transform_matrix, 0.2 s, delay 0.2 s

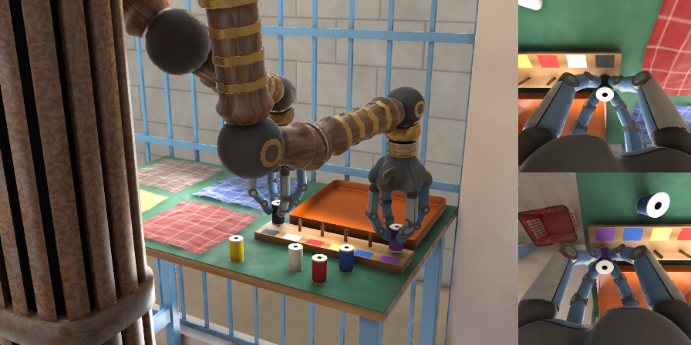R 533 -369 52, -1 0 -100, 70 71 -1, 26, tips 0 -22 179, 22 0 179, 0 23 179, -23 0 179. L 530 -70 52, 0 0 -100, -72 70 0, 25, tips 0 23 178, 22 0 178, 0 -22 178, -23 0 178. Base. Camera -643 -750 618, 80 50 -33, 52 -85 -2
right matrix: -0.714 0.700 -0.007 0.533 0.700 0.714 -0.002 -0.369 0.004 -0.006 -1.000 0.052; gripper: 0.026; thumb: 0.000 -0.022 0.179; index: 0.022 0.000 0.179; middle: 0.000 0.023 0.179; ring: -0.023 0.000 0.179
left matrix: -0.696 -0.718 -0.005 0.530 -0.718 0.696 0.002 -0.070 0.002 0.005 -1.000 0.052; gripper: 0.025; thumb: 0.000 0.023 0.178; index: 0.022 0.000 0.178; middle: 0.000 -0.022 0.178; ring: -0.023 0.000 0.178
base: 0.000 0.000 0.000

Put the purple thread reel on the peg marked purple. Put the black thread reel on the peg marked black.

right matrix: -0.715 0.700 -0.004 0.534 0.700 0.715 -0.002 -0.369 0.002 -0.005 -1.000 0.043; gripper: 0.011; thumb: 0.000 -0.013 0.174; index: 0.010 0.000 0.173; middle: 0.000 0.010 0.173; ring: -0.010 0.001 0.173
left matrix: -0.696 -0.718 -0.004 0.530 -0.718 0.696 0.001 -0.069 0.002 0.003 -1.000 0.043; gripper: 0.011; thumb: 0.000 0.013 0.173; index: 0.006 0.000 0.170; middle: 0.000 -0.006 0.169; ring: -0.006 0.000 0.169
